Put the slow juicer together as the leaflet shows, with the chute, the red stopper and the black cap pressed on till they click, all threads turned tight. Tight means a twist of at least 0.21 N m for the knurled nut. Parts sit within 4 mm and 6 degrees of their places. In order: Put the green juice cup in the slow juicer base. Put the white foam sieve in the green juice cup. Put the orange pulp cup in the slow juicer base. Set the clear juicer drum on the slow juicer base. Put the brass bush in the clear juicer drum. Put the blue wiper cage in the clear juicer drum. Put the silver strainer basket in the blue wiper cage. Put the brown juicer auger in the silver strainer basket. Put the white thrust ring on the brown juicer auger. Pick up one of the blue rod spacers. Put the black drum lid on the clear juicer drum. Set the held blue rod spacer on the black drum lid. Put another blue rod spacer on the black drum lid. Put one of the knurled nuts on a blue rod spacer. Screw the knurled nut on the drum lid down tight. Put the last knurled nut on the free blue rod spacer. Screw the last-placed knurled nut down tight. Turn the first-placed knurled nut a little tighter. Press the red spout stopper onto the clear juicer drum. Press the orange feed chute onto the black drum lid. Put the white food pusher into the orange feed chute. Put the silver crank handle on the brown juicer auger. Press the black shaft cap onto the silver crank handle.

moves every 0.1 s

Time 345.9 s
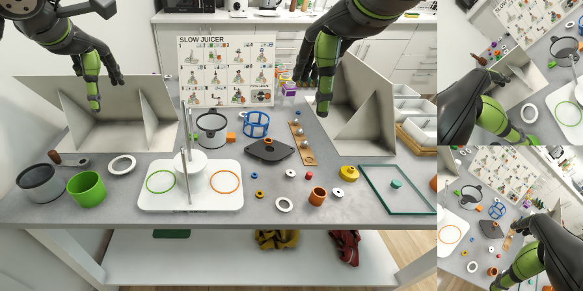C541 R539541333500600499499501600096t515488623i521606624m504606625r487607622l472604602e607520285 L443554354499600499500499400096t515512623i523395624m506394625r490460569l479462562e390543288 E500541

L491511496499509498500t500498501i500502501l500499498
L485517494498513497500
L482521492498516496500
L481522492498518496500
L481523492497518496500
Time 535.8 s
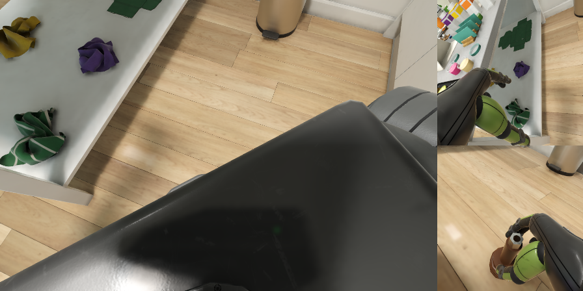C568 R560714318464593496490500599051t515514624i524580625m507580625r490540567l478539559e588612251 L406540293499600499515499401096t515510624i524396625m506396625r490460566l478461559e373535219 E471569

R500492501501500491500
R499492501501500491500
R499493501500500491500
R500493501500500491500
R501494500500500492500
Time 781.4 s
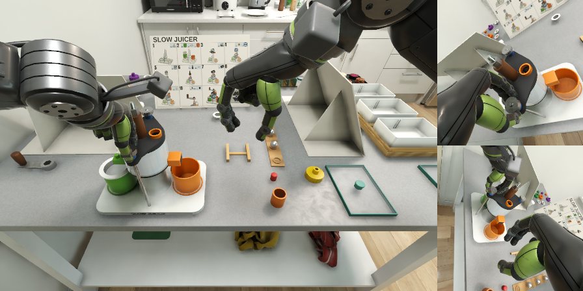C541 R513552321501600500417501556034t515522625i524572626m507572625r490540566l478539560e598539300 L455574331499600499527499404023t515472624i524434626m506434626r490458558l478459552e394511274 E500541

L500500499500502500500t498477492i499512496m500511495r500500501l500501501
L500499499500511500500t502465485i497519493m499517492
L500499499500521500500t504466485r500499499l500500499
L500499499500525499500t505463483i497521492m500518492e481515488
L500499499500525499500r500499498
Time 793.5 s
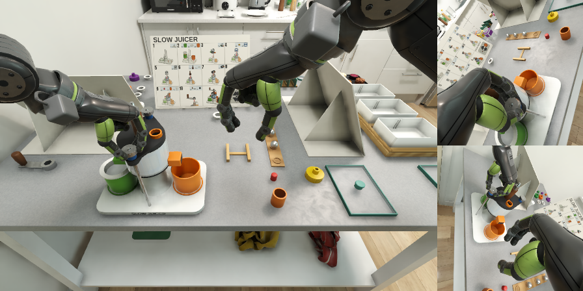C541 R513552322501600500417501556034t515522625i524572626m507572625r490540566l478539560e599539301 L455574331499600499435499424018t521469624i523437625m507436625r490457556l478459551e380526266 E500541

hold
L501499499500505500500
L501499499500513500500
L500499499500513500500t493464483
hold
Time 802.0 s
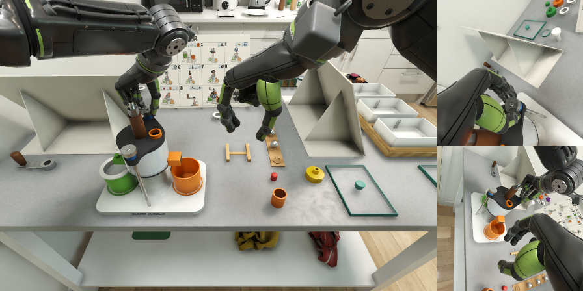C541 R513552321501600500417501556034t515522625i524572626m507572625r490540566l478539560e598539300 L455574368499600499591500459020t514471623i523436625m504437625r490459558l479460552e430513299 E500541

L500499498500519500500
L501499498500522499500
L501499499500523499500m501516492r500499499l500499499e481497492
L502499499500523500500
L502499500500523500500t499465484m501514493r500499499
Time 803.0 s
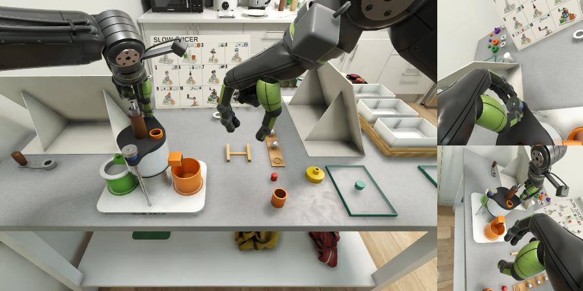C541 R513552321501600500417501556034t515522625i524572626m507572625r490540566l478539560e599539300 L454574368499600499534499406019t520471623i523435626m505439624r490458556l478458551e409514291 E500541

L504499499500505500500t496465484m500513493
hold
hold
L503498499500511500500
L502498499500520500500t497466484i495520492m501515493
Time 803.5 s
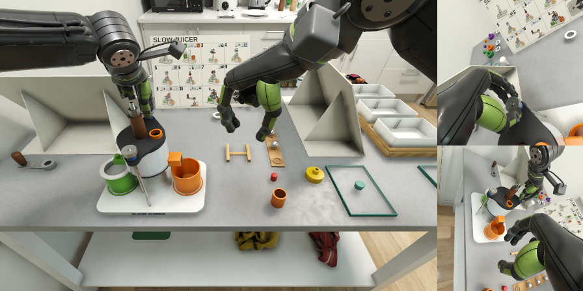C541 R513552321501600500417501556034t515522625i524572626m507572625r490540566l478539560e599539300 L455575368498600499528499404018t518470623i525436625m505438625r490457556l478458551e407515290 E500541

L502498499501516499500
hold
L503498499500502500500
Lt496466484i497522491m500514493
hold
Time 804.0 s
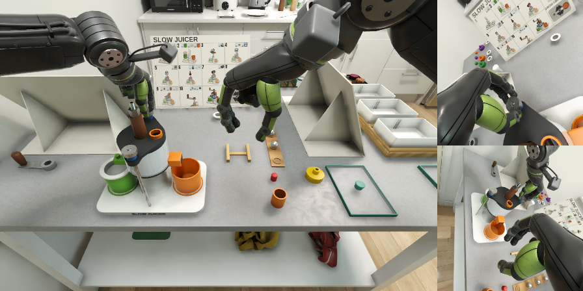C541 R513552321501600500417501556034t515522625i524572626m507572625r490540566l478539560e599539300 L454575368499600499511499401019t518470623i524435625m505439624r490457556l478458551e404517289 E500541

L503498499500502500500
L503498499500508500500
L503498499500514499500t495466485i495521492
L503498499500511499500
L503498499500505500500
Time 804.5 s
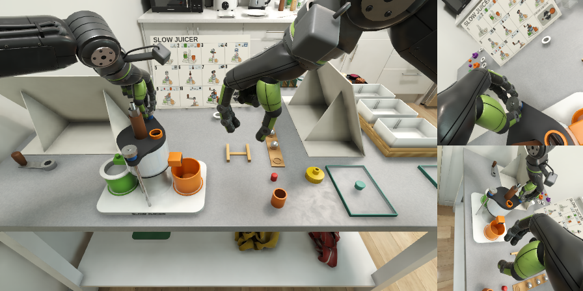C541 R513552321501600500417501556034t515522625i524572626m507572625r490540566l478539560e599539300 L455575368499600499499499400018t517470623i525436625m504439624r490457556l478458551e402519288 E500541

hold
hold
L503498499500509500500e498502499
L503498499500516500500t494466484
L502498499500512499500
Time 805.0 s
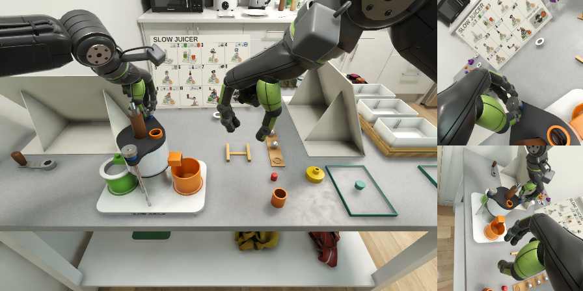C541 R513552321501600500417501556034t515522625i524572626m507572625r490540566l478539560e599539300 L455574368498600499487499401018t517470623i525435625m504439624r490457556l478458551e400520288 E500541

hold
L503498499
hold
L503498499500503500500
L503498499500509500500
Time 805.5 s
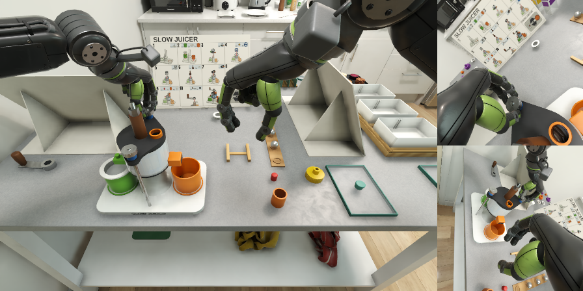C541 R513552321501600500417501556034t515522625i524572626m507572625r490540566l478539560e599539300 L454574368499600499483499401018t516470623i525435625m504439624r490457556l478458551e399521287 E500541

L503498499500514500500
L503498499500512500500t494467484i495523491
hold
hold
hold
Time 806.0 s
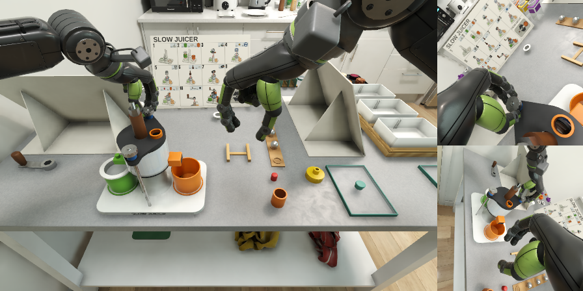C541 R513552321501600500417501556034t515522625i524572626m507572625r490540566l478539560e599539300 L455574368499600499470499405019t516470623i524435625m504439624r490457556l478458551e398523287 E500541

L503498499500509500500
L503498499500515500500
L503498499500512500500
hold
hold
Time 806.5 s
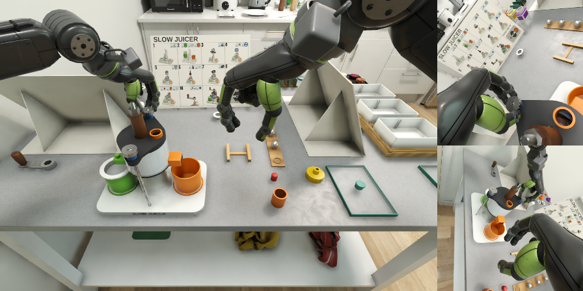C541 R513552321501600500417501556034t515522625i524572626m507572625r490540566l478539560e599539300 L455574368499600499458499409019t516471623i524435625m504439624r490457556l478458551e397526288 E500541

Lt497475491i497518494m501511495
Lt497491498i499506499m501504499
Lt500501500i500499500m500499500
Lt499503500i500497500m500496500
L503499498t499504500i500495500m500494500
Lt498508500i500491500m501489500r500502503l500501504
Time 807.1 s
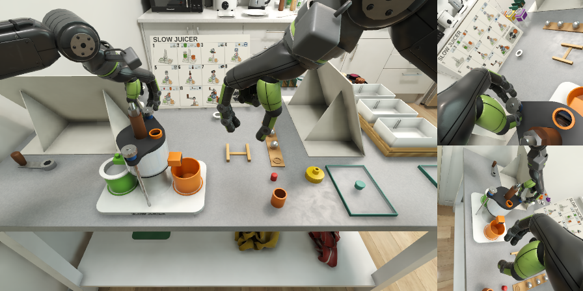C541 R513552321501600500417501556034t515522625i524572626m507572625r490540566l478539560e599539300 L455574368499600500457499410028t516475624i524430626m504434625r490457556l478459551e396526288 E500541

Li500494500m501489500r501503504l500501503
Lt499504500m502494500r500502506l501502506
Li500500499l500500503
Ll500500503
Li500501500r500500502l500500502
Lr500500502
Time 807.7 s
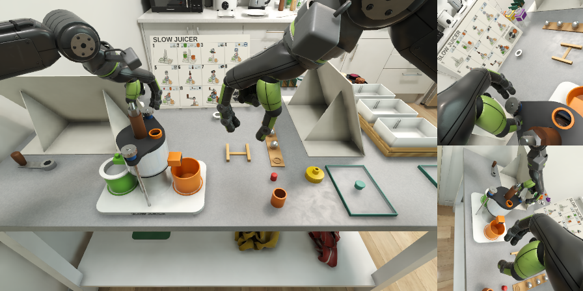C541 R513552321501600500417501556034t515522625i524572626m507572625r490540566l478539560e599539300 L455574368499600499456499410040t515481624i524426625m506426625r490460564l478460558e396526288 E500541

Lr500500502
Lr500500502l501500501
hold
Li500499500
Ll500501501
R502499498 L502497499
R512499493 L508490498e506492501
R524499486 L517484496500499500500
R535499480 L533485494500498500500
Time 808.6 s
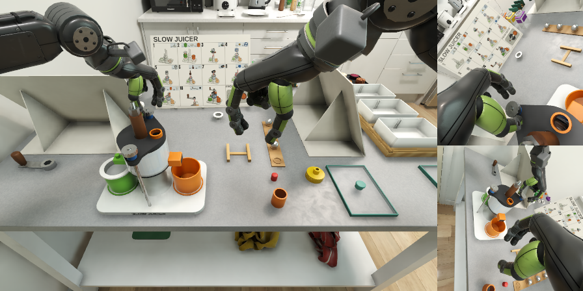C541 R518552319501600500417501556034t515522625i524572626m507572625r490540566l478539560e603540297 L458571368499600499457499410040t515481624i524426625m506426625r490460566l478461560e399523288 E500541

R541499477e534506472 L546491493500498500500
R544499477e536506466 L551495493500497500500
R544499477 L552497493500497500500
R542500477 L551501492500497499500e535488513
R538499478 L549506492500497499500e536490512
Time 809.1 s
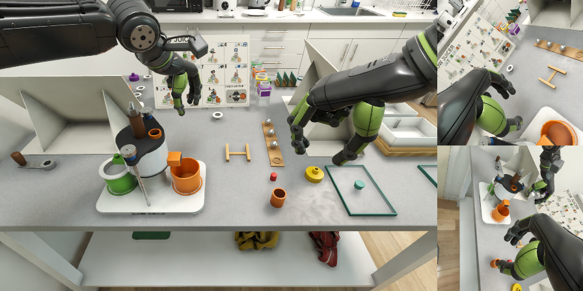C541 R538552308501600501417500556034t515522625i524572626m507572625r490540566l478539560e621545279 L481569365499600499461499408040t515481624i524426625m506426625r490460566l478461560e414516295 E500541

R530499482500500500500 L548511493500497499500e537495513
R521499487 L547515493500497499500e538499513
R510499493 L545519493500497499500e539502512
L544521494500497499500e540504511
L544521494500497499500
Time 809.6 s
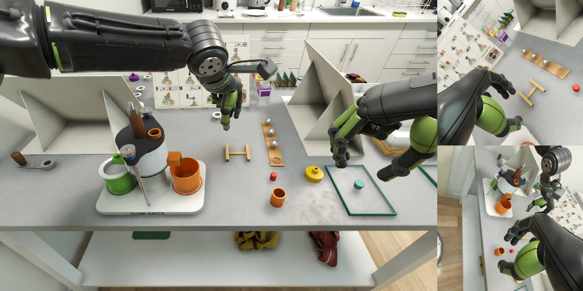C541 R550552301500600501417500556034t515522625i524572626m507572625r490540566l478539560e628547268 L510578362500600498467499406040t515481624i524426625m506426625r490460566l478461560e435515302 E500541

L545521493501497499500
R499499499 L545521492501497499500
L544521492e540522509
L542523493500498499500e535534511
L537528495500497499500e530543511
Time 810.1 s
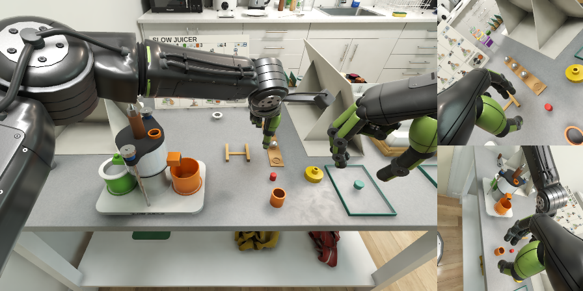C541 R550552301500600500417500556034t515522625i524572626m507572625r490540566l478539560e627547268 L532589359501600499471499404040t515481624i524426625m506426625r490460566l478461560e456526308 E500541

L525536496e521549511
L513541497e511548509
L504536498e503541506
L499525499e502530504
L498513499e502516502
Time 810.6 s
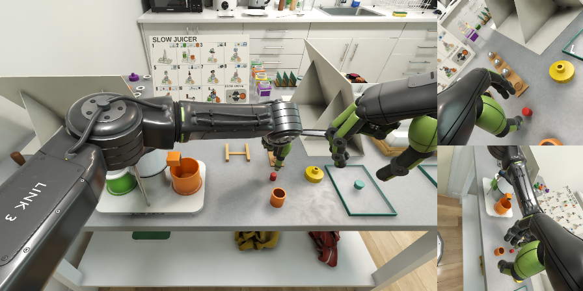C541 R550552301501600500417500557034t515522625i524572626m507572625r490540566l478539560e627547268 L542608358502600498473499404040t515481624i524426625m506426625r490460566l478461560e461548311 E500541

L499503499500499500500e502507500
L499499499e503502500
hold
hold
hold
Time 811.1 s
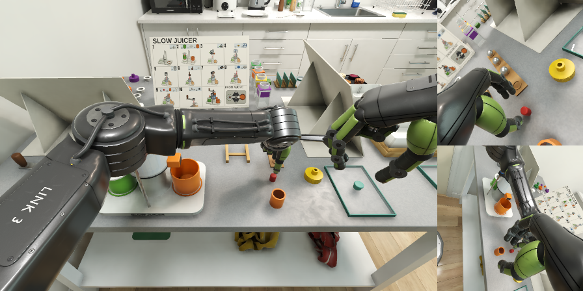C541 R550553302501600500418500557034t515522625i524572626m507572625r490540566l478539560e627547268 L542611358502600498474499403040t515481624i524426625m506426625r490460566l478461560e461550312 E500541

hold
R498498499 L498498499
R497499499 L497498499
R497499499
hold
hold
